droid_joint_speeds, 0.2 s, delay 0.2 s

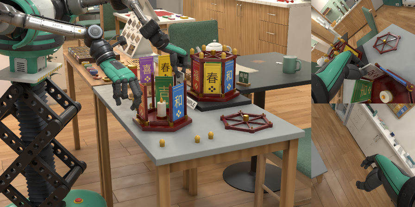R joints -21 107 14 105 65 -53 66, 512 -461 986, 2 -1 -100, 87 -50 2, 50, tips 15 14 124, 24 79 125, 6 80 125, -10 40 66, -22 39 59. L joints 107 4 -117 71 69 -77 107, 611 9 953, 5 2 -100, -83 -56 -6, 0, tips 15 -41 125, 16 -56 126, 7 -45 63, -10 -43 57, -22 -42 51. Torso joints 277. Base. Camera 830 -1666 1398, -18 93 -32, 98 18 -3

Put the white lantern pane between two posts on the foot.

[0.00, 0.00, 0.00, 0.00, 0.00, 0.00, 0.00, 0.47, 0.000, 0.000, 0.000, 0.000, 0.000, 0.000, 0.000, 0.000, 0.000, 0.000, 0.000, 0.000, 0.000, 0.000, 0.000, -0.01, 0.00, 0.00, 0.00, 0.00, 0.01, 0.00, 1.00, 0.000, 0.000, 0.000, 0.000, 0.000, 0.000, 0.000, 0.000, 0.000, 0.000, 0.000, 0.000, 0.000, 0.000, 0.000, 0.000, 0.000, 0.000, 0.00]
